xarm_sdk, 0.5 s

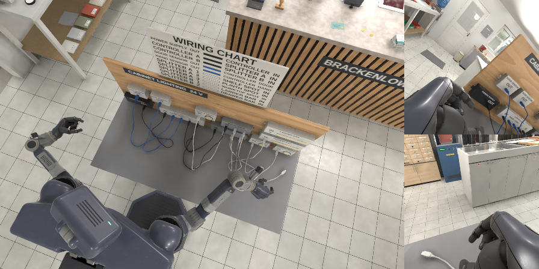R 438 -581 119, 53 -37 -76, -57 -82 0, 19, tips 15 24 124, 15 71 125, 6 44 74, -10 40 66, -22 39 60. L 393 440 183, 34 -93 -14, -94 -35 -1, 19, tips 15 -23 124, 15 -71 125, 6 -43 74, -10 -40 66, -21 -39 60. Base. Camera 181 -307 1402, 30 10 -95, 33 -94 0
right.set_servo_cartesian([438.0, -581.0, 119.0, -179.9, -40.1, -34.8])
right.set_gripper_position(164)
right.move_thumb(14.8, 23.5, 124.3)
right.move_index(15.4, 70.5, 125.4)
right.move_middle(6.3, 43.6, 74.2)
right.move_ring(-9.8, 40.1, 66.1)
right.move_little(-21.6, 38.8, 59.5)
left.set_servo_cartesian([392.8, 440.4, 183.4, -177.2, -81.7, -72.6])
left.set_gripper_position(167)
left.move_thumb(15.2, -23.3, 124.1)
left.move_index(15.4, -70.8, 125.2)
left.move_middle(6.5, -43.4, 73.9)
left.move_ring(-10.2, -39.9, 66.2)
left.move_little(-21.2, -38.8, 59.9)
base.move(0.0, 0.0, 0.0)

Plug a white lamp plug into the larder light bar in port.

right.set_servo_cartesian([443.9, -580.4, 116.9, -180.1, -39.9, -34.5])
right.set_gripper_position(161)
right.move_thumb(14.7, 23.6, 124.3)
right.move_index(15.3, 70.3, 125.3)
right.move_middle(6.3, 43.1, 73.9)
right.move_little(-21.4, 38.8, 59.7)
left.set_servo_cartesian([398.8, 440.6, 180.7, -179.8, -81.6, -69.9])
left.set_gripper_position(165)
left.move_thumb(15.3, -23.3, 124.1)
left.move_index(15.4, -70.7, 125.2)
left.move_middle(6.4, -43.4, 73.4)
left.move_ring(-10.4, -40.1, 65.5)
left.move_little(-21.5, -38.7, 60.0)
base.move(-0.5, 0.0, 0.0)
